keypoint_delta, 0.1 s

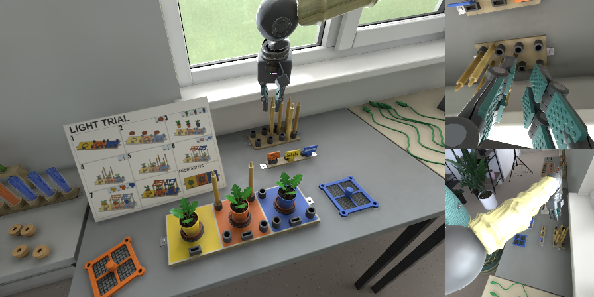R 117 321 562, 6 97 24, -98 1 19, 20. Base. Camera 517, -5 66 75, 100 8 0

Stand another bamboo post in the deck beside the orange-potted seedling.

R508507533503499499504499504 B500500500
